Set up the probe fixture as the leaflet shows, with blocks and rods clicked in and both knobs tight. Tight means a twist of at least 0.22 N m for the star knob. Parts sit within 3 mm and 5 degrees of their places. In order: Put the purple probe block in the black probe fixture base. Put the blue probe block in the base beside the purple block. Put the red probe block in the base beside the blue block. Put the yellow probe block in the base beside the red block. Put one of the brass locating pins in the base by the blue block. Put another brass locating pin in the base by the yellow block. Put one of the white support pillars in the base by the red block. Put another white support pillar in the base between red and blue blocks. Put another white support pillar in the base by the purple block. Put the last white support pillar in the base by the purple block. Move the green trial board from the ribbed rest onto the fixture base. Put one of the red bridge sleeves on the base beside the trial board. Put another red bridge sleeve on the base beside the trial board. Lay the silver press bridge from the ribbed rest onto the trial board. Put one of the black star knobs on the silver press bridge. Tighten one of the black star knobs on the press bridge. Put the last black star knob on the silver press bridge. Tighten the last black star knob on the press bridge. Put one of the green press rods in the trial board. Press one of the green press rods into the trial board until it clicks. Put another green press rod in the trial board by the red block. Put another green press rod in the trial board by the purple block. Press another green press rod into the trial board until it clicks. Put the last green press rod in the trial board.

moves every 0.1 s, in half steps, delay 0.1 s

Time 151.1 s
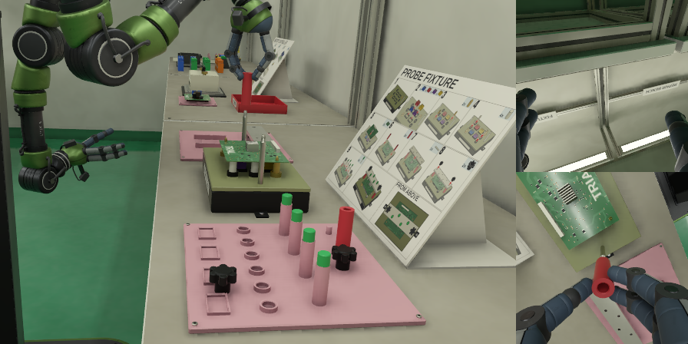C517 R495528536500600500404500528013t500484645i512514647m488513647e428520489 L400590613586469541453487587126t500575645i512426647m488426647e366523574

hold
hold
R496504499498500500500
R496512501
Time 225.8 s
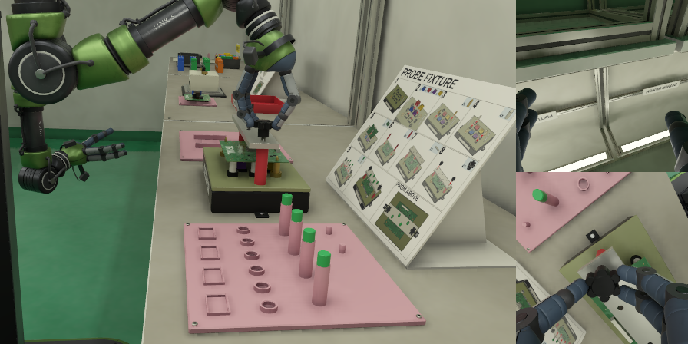C517 R504543476500600500407500536028t500477645i512523647m488522647e412526467 L400590613586469541453486587126t500575645i512426647m488426647e366523574

R498512500
R498498500
hold
hold
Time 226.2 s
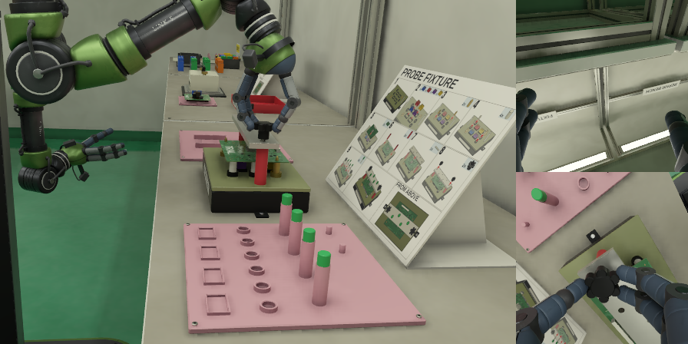C517 R504544476500600500407500536028t500477646i512523647m488521646e412526467 L400590613586469541453487587126t500575645i512426647m488426647e366523574

hold
hold
hold
R498500500500524498500
R498500500500546498500
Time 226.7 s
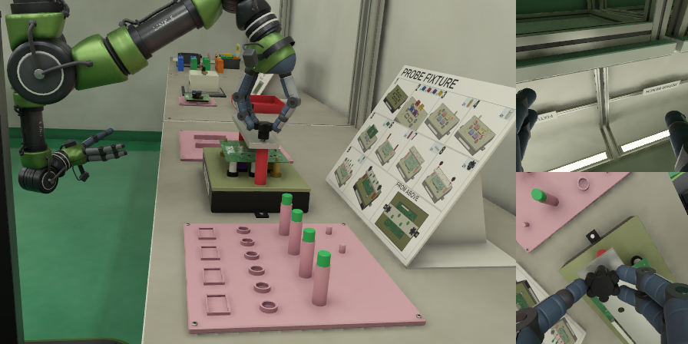C517 R504544476500600500407500537028t500477646i512523647m488522647e412526467 L400590613586469541453486587126t500575645i512426647m488426647e366523574

R498500500500564500500
R498498500502568500500
R498498500502570500500
R498498500500566500500
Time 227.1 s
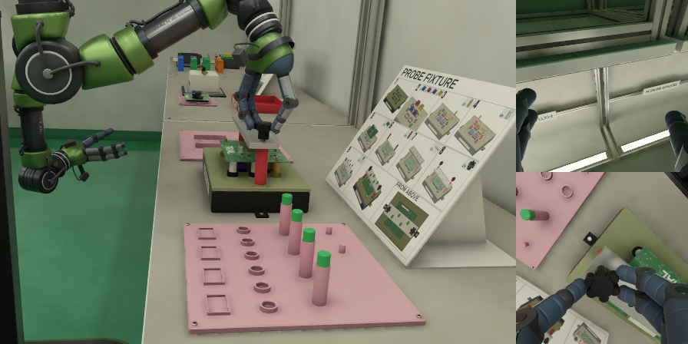C517 R504544476501600501429499571028t500477646i512523647m488522647e416526468 L400590613586469541453486587126t500575645i512426647m488426647e366523574

R498498500500548500500
hold
hold
hold
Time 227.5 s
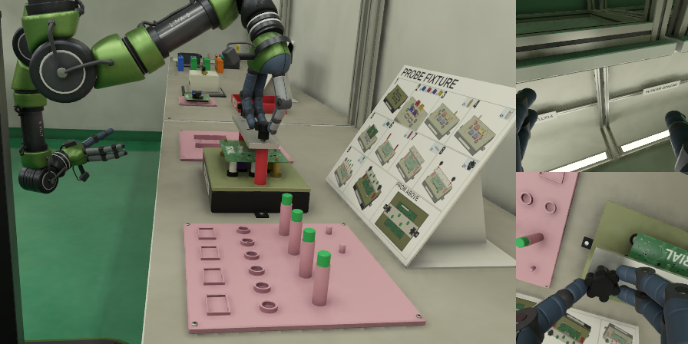C517 R504544476501600501445500584028t500477646i512523647m488522647e419525469 L400590613586469541453486587126t500575645i512426647m488426647e366523574

hold
Rt500506499i500495499m500496499
Rt500502500i500498500m500499500
Rt500499500i500501500m500501500
Rt500498500i500502500m500502500
Rt500497500i500504500m500503500
Rt500496500i500505500m500505500
Rt500493500i500506500m500507500
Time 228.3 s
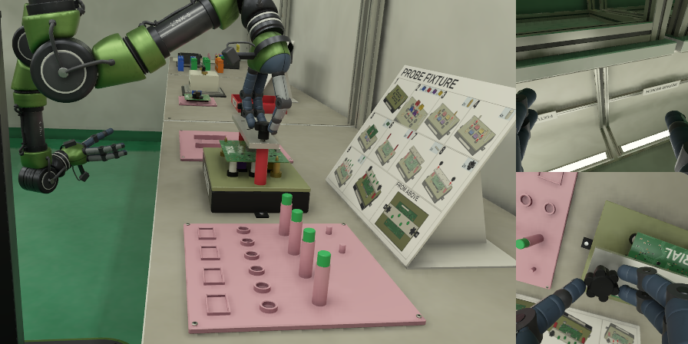C517 R504543476501600501445499584036t500473646i512526647m488525647e419525469 L400590613586469541453486587126t500575645i512426647m488426647e366523574

R500500500t500495500
hold
hold
R498500501
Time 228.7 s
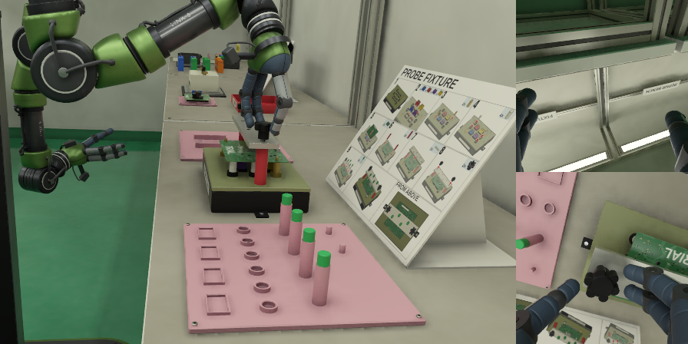C517 R504544476501600501445499584045t500468646i512531647m488530647e420525469 L400590613586469541453486587126t500575645i512426647m488426647e366523574

R486498515498500501500
R475498527
R459498523498496501500
R450498511500492500500t500502499
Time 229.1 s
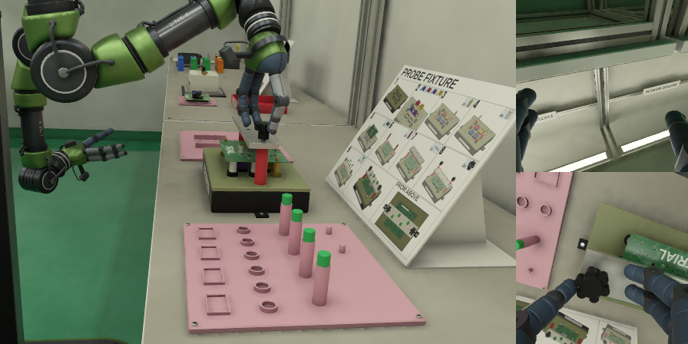C517 R501543479501600500445500584052t500461647i512531647m488531647e418525469 L400590612586469541453486587126t500575645i512426647m488426647e366523574

R445500505500488500500
R452500513500486500500t500512498
R469500526500486502500t500515498
R492500535500486502500t500515498
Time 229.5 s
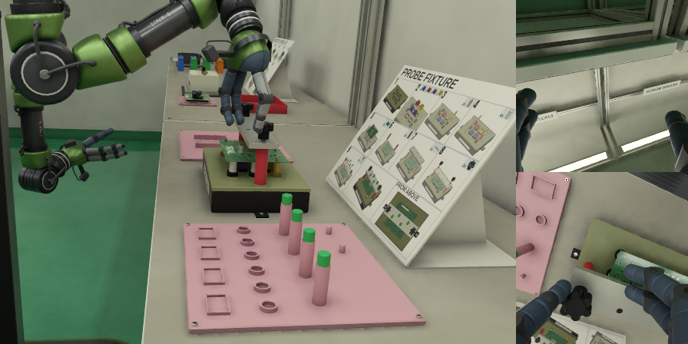C517 R493544480500600499440501580050t500463646i512531647m488531647e411526467 L400590612586469541453486587126t500575645i512426647m488426647e366523574

R515500539502484500500t500513498
R536500537502484500500
R547502526500484500500t500501500
R549502512500484500500t500496501
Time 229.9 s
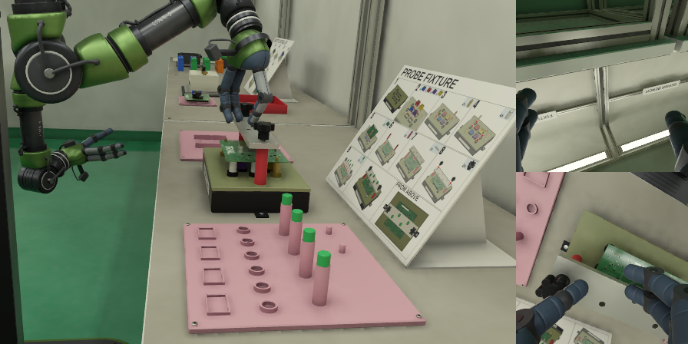C517 R497543486500600499433500575035t500479643i512531647m488531647e415526469 L400590613586469541453487587126t500575645i512426647m488426647e366523574

R538502495500484500500t500492502
R526500477502486500500t500490503
R506500465502486499500t500489503
R488502454500486498500t500488503
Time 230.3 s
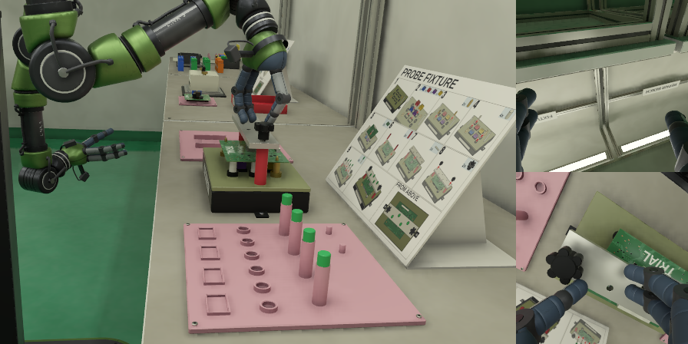C517 R503543485500600500427500568038t500475645i512531647m488531647e417525469 L400590613586469541453487587126t500575645i512426647m488426647e366523574

R469502449500486500500t500488502
R449504447498488501500t500489501
R437506456499490504500
R440502477500490502500t500507499
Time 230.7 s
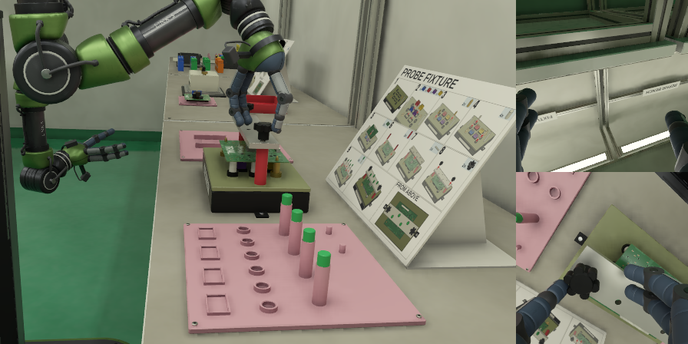C517 R498544477501600500421501562058t500455647i512531647m488531647e409526466 L401590612586469541454486587126t500575645i512426647m488426647e366523574

R458500504500488500500t500511499
R477500525500488500500t500512499
R499500539500488500500t500511499
R516500545500486500500t500510499
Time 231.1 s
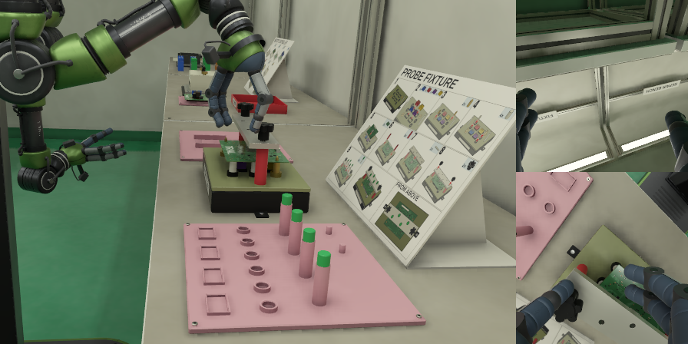C517 R491544478500600499418501557046t500467645i512531647m488531647e404526464 L400590612586469541454486588126t500575645i512426647m488426647e366523574

R536500546502484500500t500505499
R545502534502482500500
R546504515502484500500t500494501
R538504495500484500500t500491502
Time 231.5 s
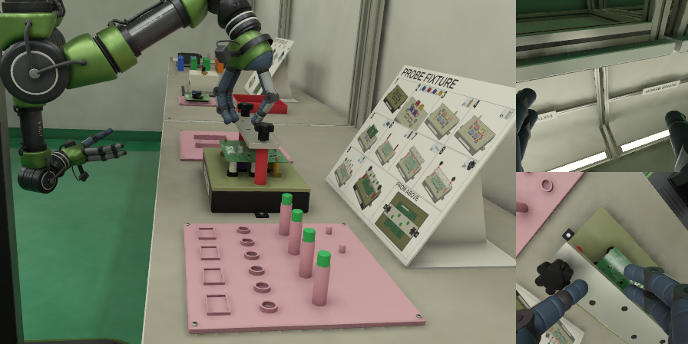C517 R497544485500600500413500549037t500477643i512531647m488531647e410526467 L400590613586469541453487587126t500575645i512426647m488426647e366523574

R523502473500486500500t500490502
R508500459500486500500t500490502
R490500448500486500500t500491502
R473502440500488500500t500493501
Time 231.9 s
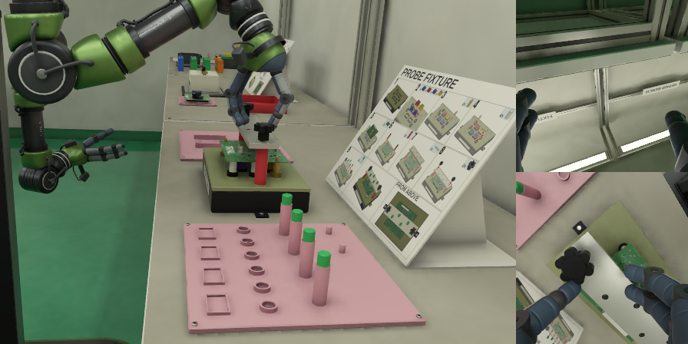C517 R501544482501600500409501541050t500463646i512531647m488531647e410526467 L400590613586470541453487587126t500575645i512426647m488426647e366523574

R457504447500492500500
R450502461500494502500t500507500
R454500487500496502500t500511499
R465500510t500513499
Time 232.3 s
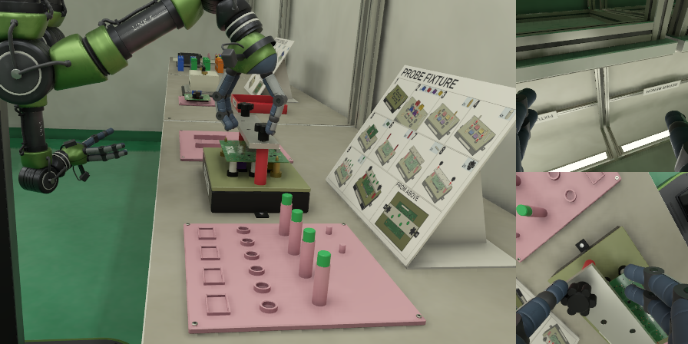C517 R494544474500600500407500537055t500458646i512531647m488531647e402526464 L400590612586469541453486587126t500575645i512426647m488426647e366523574

R480500532t500513499
R495500546t500512499
R516500555t500509499
R532500555t500502499
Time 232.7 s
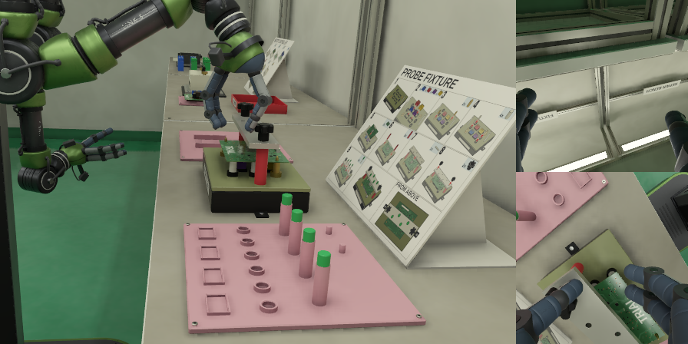C517 R491544479500600499407500538037t500477644i512531647m488531647e402526464 L400590612586469541453486587126t500575645i512426647m488426647e366523574

R542502539t500496500
R544504521t500492501
R538504497t500491502
R526500477t500490502
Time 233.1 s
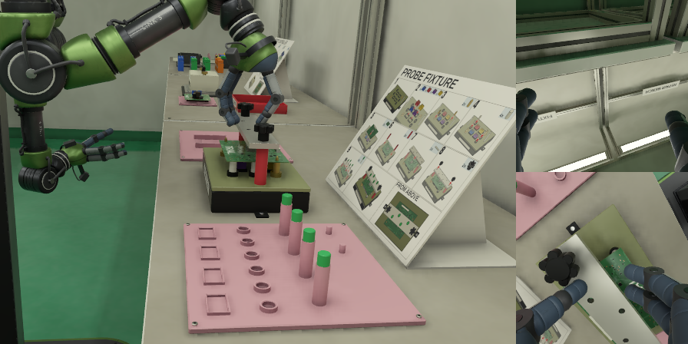C517 R498544485500600499407500536039t500475644i512531647m488531647e409526466 L400590613586469541453487587126t500575645i512426647m488426647e366523574

R509500461t500490502
R493500451t500491501
R476502445
R461502448
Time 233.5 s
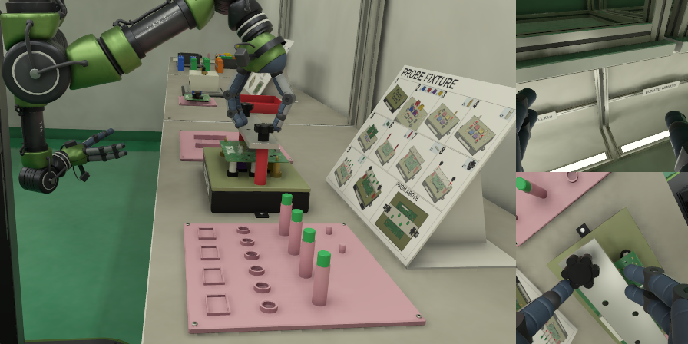C517 R499544478500600500407500536057t500457646i512531647m488531647e408526466 L401590613586470541453487587126t500575645i512426647m488426647e366523574

R453502464t500508500
R452502484t500512500
R462500512t500513500
R476500531t500513499
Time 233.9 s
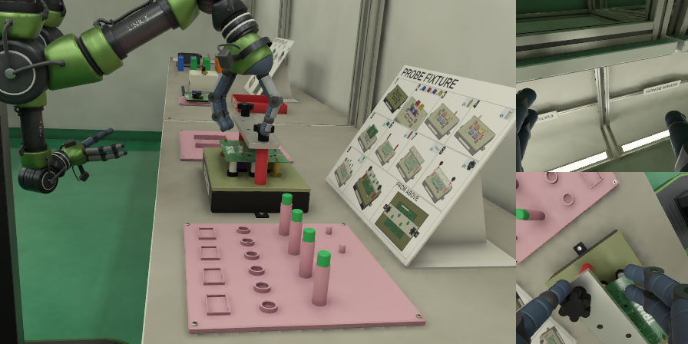C517 R493544474500600500407500537051t500462646i512531647m488531647e401526464 L400590612586469541453486587126t500575645i512426647m488426647e366523574

R495500546t500511499
R514500555t500508498
R533500553
R540502540t500496501
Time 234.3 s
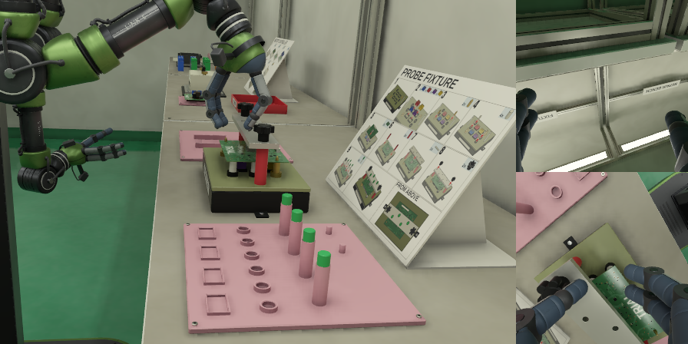C517 R493544481500600499407500537035t500478643i512531647m488531647e403526464 L400590612586469541453487587126t500575645i512426647m488426647e366523574

R542502520t500492502
R537504499t500490502
R526502477t500491502
R513500462t500490502
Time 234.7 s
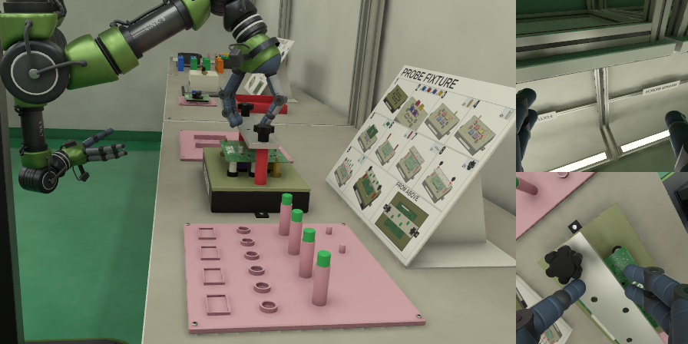C517 R499545484500600500407500536041t500473645i512531647m488531647e409526466 L400590613586469541453487587126t500575645i512426647m488426647e366523574

R495500452t500491501
R479502443t500494500
R461502448
R456502461t500507500
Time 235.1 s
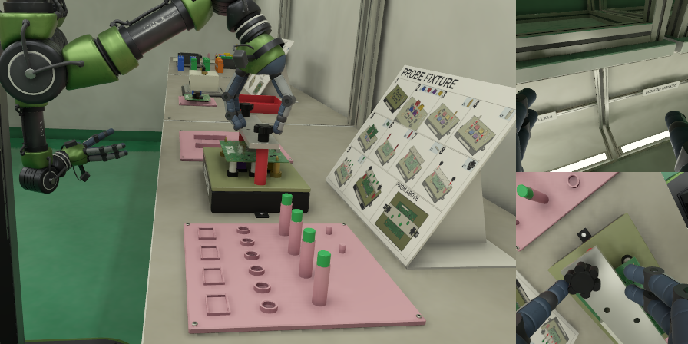C517 R498545475500600500407500536057t500456646i512531647m488531647e406526465 L401590612586469541453486587126t500575645i512426647m488426647e366523574

R468500470t500511500
R492500475t500513499
R520498486t500512499
R541498502t500506499
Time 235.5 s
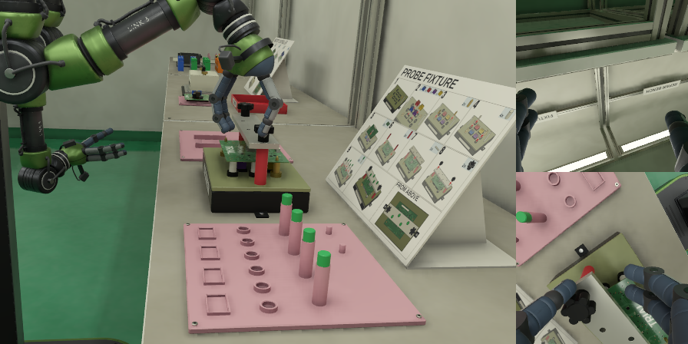C517 R496545472500600500407500536045t500468645i512531647m488531647e403526465 L400590612586469541453487587126t500575645i512426647m488426647e366523574

R547500517t500501500
R542500529t500498500
R527500525
R511498515
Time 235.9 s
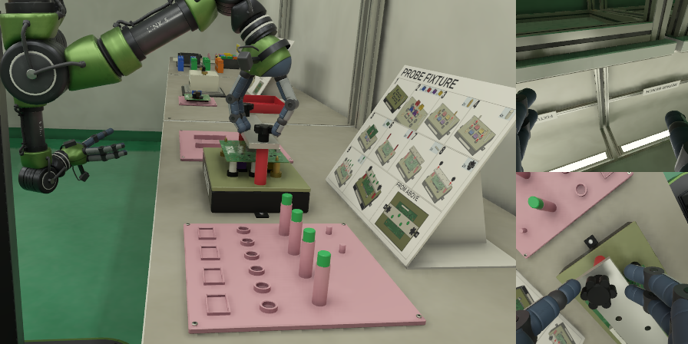C517 R504545476500600500407500536045t500468645i512531647m488531647e411526466 L400590613586469541453486587126t500575645i512426647m488426647e366523574

hold
hold
hold
hold
hold
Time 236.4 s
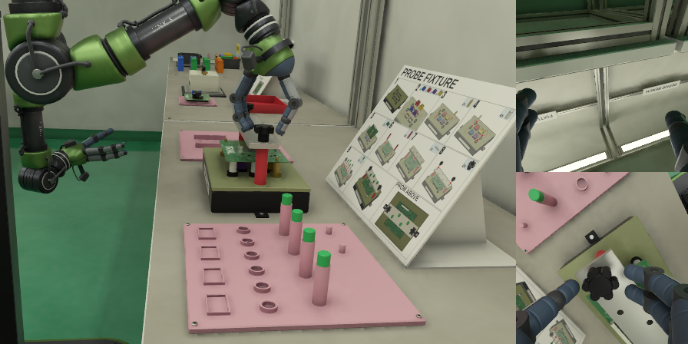C517 R504545476500600500407500536045t500468645i512531647m488531647e411526466 L400590613586469541453486587126t500575645i512426647m488426647e366523574

hold
R500500498
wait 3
R499500498500500498500t500504500i500495499m500495499
R499498498t500512500i500487499m500487499
Ri500488500m500488500
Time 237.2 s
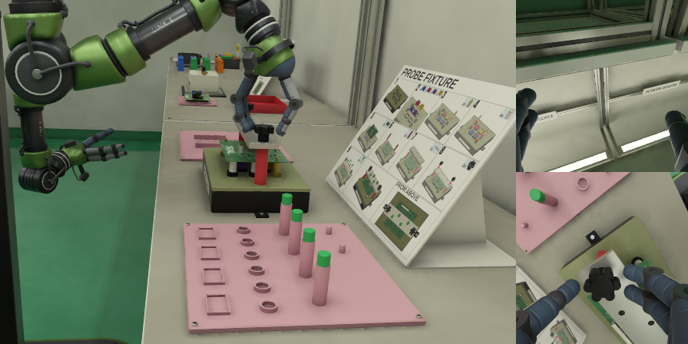C517 R504545476500600500407500536036t500472645i512526646m488526646e411526466 L400590613586469541453486587126t500575645i512426647m488426647e366523574

R500498500500502500500t500508500i500493500m500493500
R500498500500514500500t500505498i500499499m500499499
R498500500500528500500t500514494i500492496m500492496
R498500500500538500500t500521490i500485494m500485494
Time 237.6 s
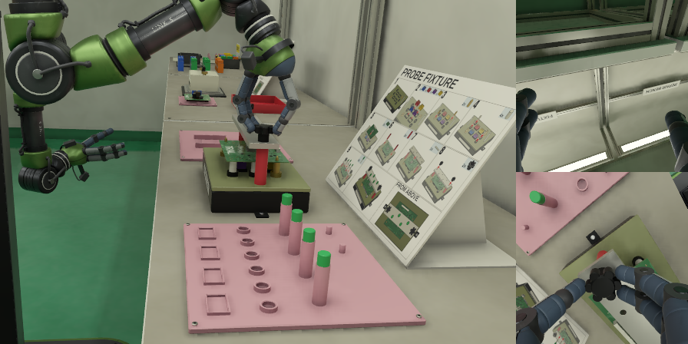C517 R504545476500600500410500543028t500476645i512522646m488522646e412526467 L400590612586469541453486587126t500575645i512426647m488426647e366523574

R498498500500540500500
R498498501500530500500t500522491i500483494m500483494
hold
R498496501
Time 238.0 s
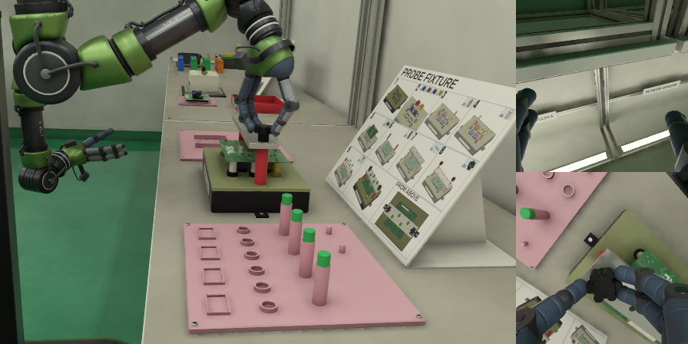C517 R504545476500600500419500558026t500477644i512521646m488521646e414526467 L400590612586469541453486587126t500575645i512426647m488426647e366523574

hold
hold
R498496501500512498500
R498496501500524498500
R498496501500534500500
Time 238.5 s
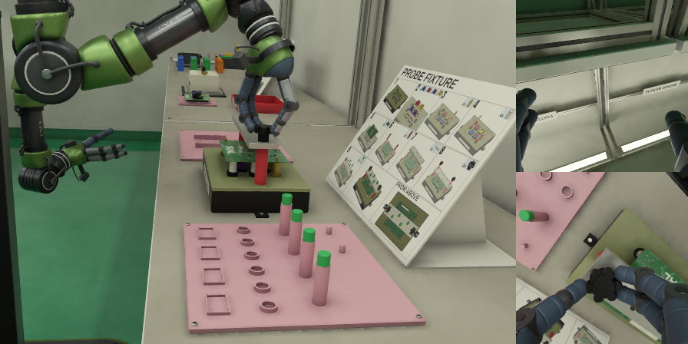C517 R504545476500600500421500561026t500477644i512521646m488521646e415526467 L400590612586469541453486587126t500575645i512426647m488426647e366523574

R498496501500536500500
R498496501500536500500
R498496501500536500500
R498496501500536500500
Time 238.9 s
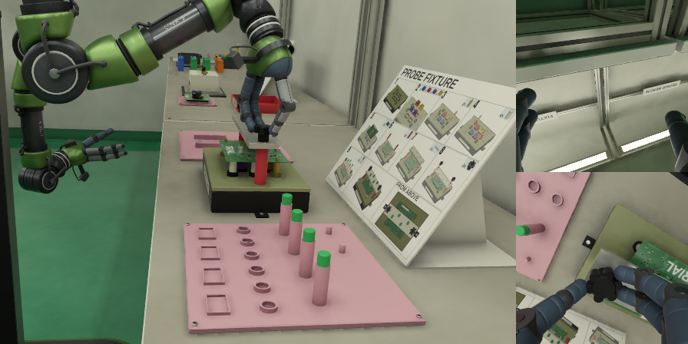C517 R504545476500600500437500578026t500477644i512521646m488521646e417525468 L400590612586469541453486587126t500575645i512426647m488426647e366523574

R498496501498536500500
R498496501498536500500
R498496501500538500500
R498496501500538498500
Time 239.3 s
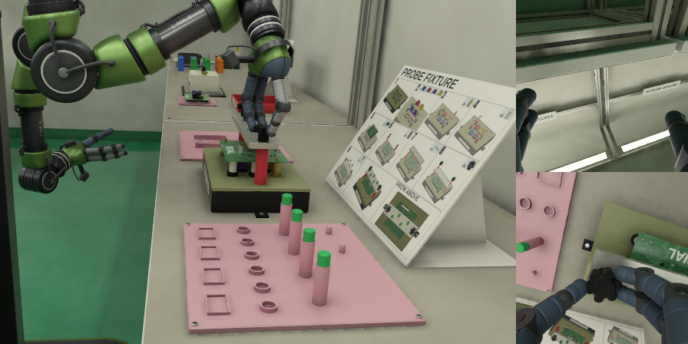C517 R504545476500600500454500589026t500477644i512521646m488521646e421525469 L400590612586469541453486587126t500575645i512426647m488426647e366523574

R498496501500536498500
hold
R500496502500514500500
hold
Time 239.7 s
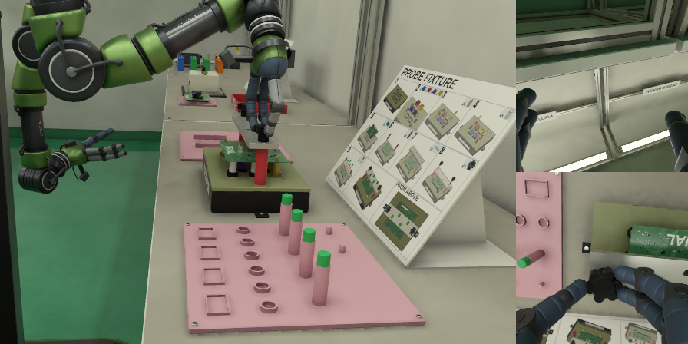C517 R504545475501600500468500595026t500477644i512521646m488521646e423525470 L400590612586469541453486587126t500575645i512426647m488426647e366523574

hold
hold
Rt500511497i500491498m500491498
Rt500499500i500499500m500499500
Rt500499500i500501500m500501500
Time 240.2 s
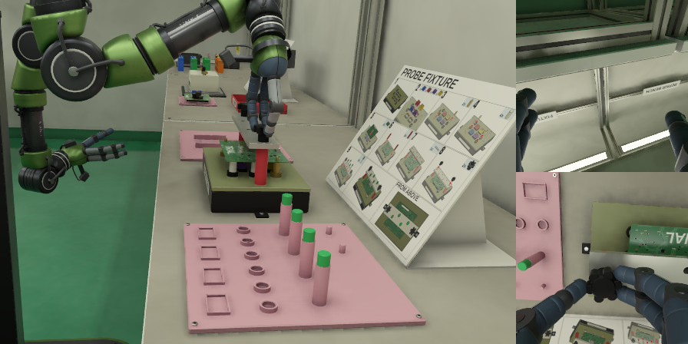C517 R504545476500600500469500595028t500476645i512521646m488522646e423525470 L400590612586469541453486587126t500575645i512426647m488426647e366523574

Rt500498500i500503500m500503500
Rt500498500i500504500m500504500
Rt500496500i500506500m500505500
Rt500495500i500506500m500505500
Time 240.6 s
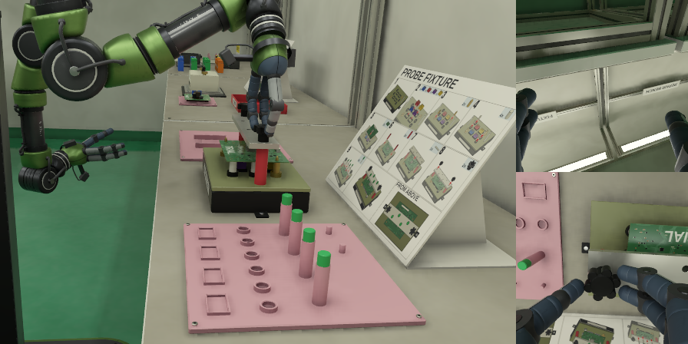C517 R504545476501600500469500595036t500472645i512525646m488525646e423524470 L400590613586469541453486587126t500575645i512426647m488426647e366523574

Rt500497500i500504500
hold
hold
R498492500499498498500
R496476499499496496500
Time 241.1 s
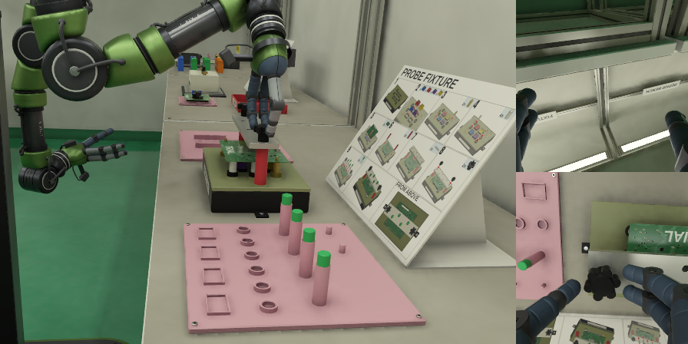C517 R504545476501600500470500595042t500470645i512529646m488529646e423524470 L400590613586469541453486587126t500575645i512426647m488426647e366523574

R500464492499492496500
R505460479500490500500
R511466462501484504500
R515478448501476504500
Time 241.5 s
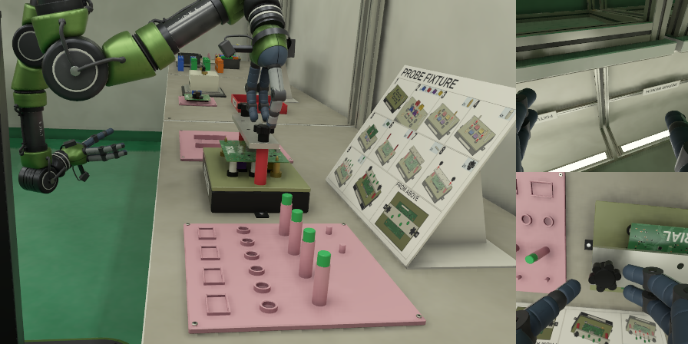C517 R505539474502600500465501594042t500470645i512529646m488529646e425524470 L400590613586469541453487587126t500575645i512426647m488426647e366523574

R518490441501468502500
R516504440501462502500
R516518440500458500500
R516530442500456500500
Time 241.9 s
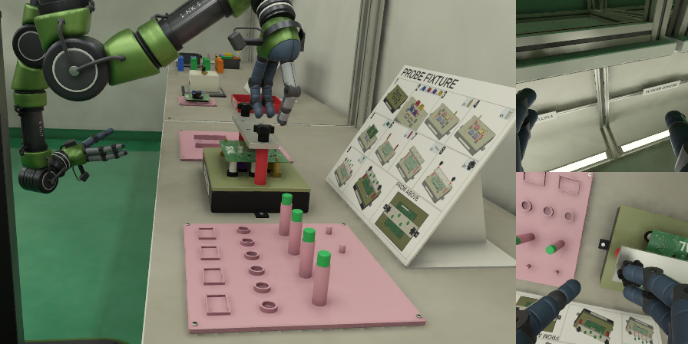C517 R508538464499600501448499585042t500470645i512529646m488529646e424524468 L400590612586469541453486587126t500575645i512426647m488426647e366523574

R516542442500456500500
R516554440500456500500
R517560438500458500500
R517564438500460500500
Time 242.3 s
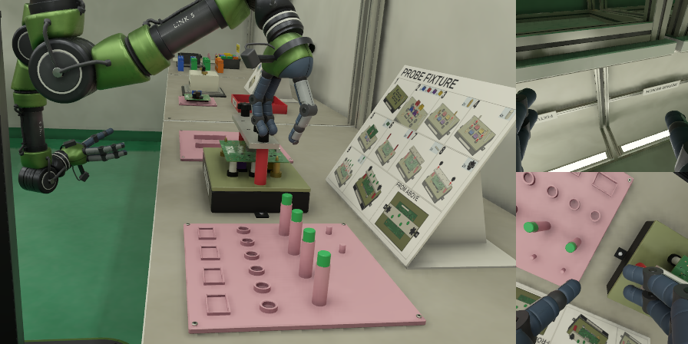C517 R511547453498600501425498567042t500470645i512529646m488529646e420525465 L400590613586469541453486587126t500575645i512426647m488426647e366523574

R515560444502466500500
R513550454500476498500
R510534467500484498500
hold
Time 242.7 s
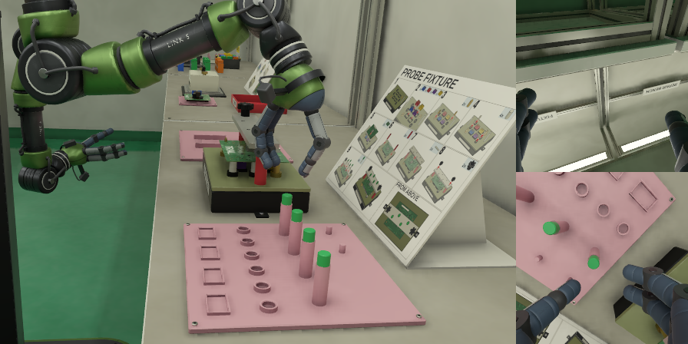C517 R514555445497600501416497554042t500470645i512529646m488529646e419525464 L400590612586469541453486587126t500575645i512426647m488426647e366523574

hold
hold
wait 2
R498504500t500503500i500496500m500497500
R498510500t500511500i500489500m500489500
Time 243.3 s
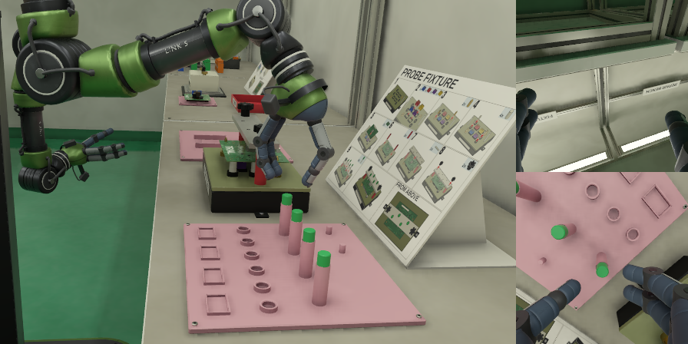C517 R514557444498600501415498552042t500470645i512529646m488529646e419525463 L400590612586469541453486587126t500575645i512426647m488426647e366523574

R499514498i500489500
R500516498t500502500i500498500m500498500
R500516500t500509497i500493498m500493498
R500516500t500502500i500499500m500499500
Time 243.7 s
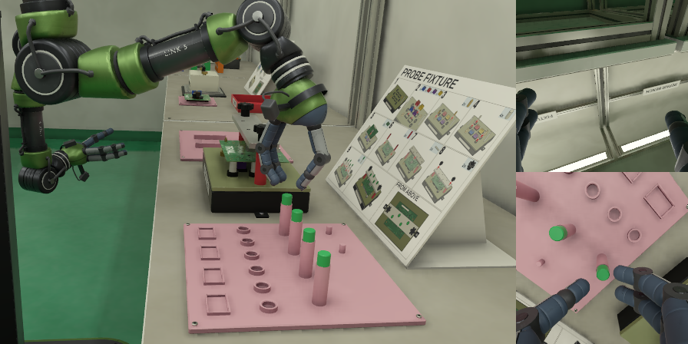C517 R515560444498600501415497552024t500479645i512520646m488520646e418525464 L400590612586469541453486587126t500575645i512426647m488426647e366523574

R498518500t500510497i500492498m500492498
R498522500t500499502i500500501m500500501
R498524500t500503500i500497500m500497500
R500522500t500510497i500492498m500492498
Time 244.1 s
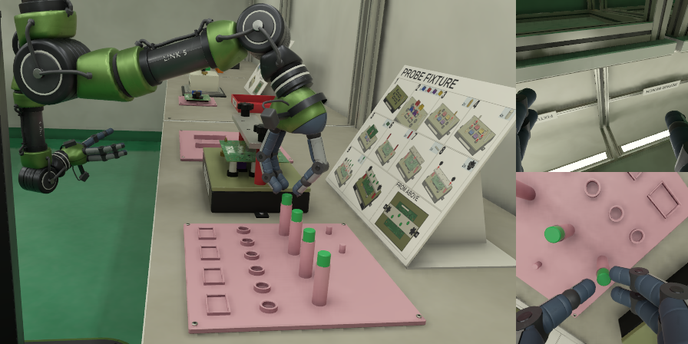C517 R515563444498600501415497552015t500484644i512516646m488516646e417525464 L400590612586469541453486587126t500575645i512426647m488426647e366523574

R498516500t500498501i500501501m500501501
hold
Rt500492503i500506502m500506502
Rt500496501i500503501m500503501
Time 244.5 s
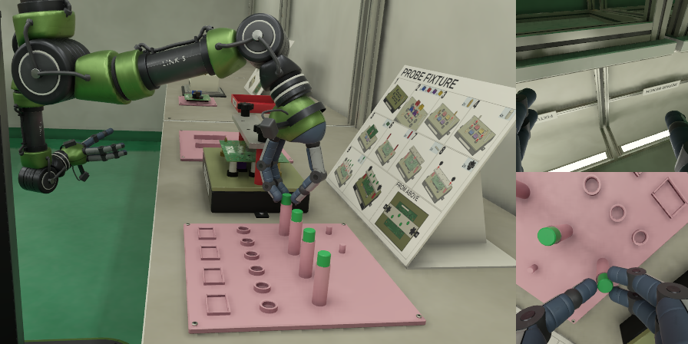C517 R514566444498600501415497552017t500482645i512517647m488517647e417526464 L400590612586469541453486587126t500575645i512426647m488426647e366523574

Rt500499500i500501500m500501500
hold
Rt500505500i500494500m500494500
Rm500495500
Rt500505500m500495500
